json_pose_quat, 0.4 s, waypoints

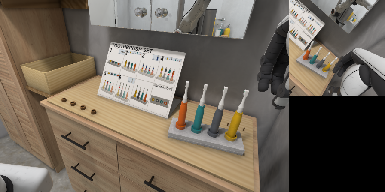R 236 -624 310, -1 0 -100, 97 -26 -1, 44, tips 21 34 176, 34 99 178, 8 99 178, -14 57 94, -30 56 84. Camera -77 -392 455, 87 9 -49, 11 -99 2
{"arm": {"position": [0.236, -0.624, 0.310], "rotation": [0.003, -0.793, -0.609, 0.001], "gripper": 0.044, "thumb": [0.021, 0.034, 0.176], "index": [0.034, 0.099, 0.178], "middle": [0.008, 0.099, 0.178], "ring": [-0.014, 0.057, 0.094], "little": [-0.030, 0.056, 0.084]}}

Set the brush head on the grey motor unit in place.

{"done": true}
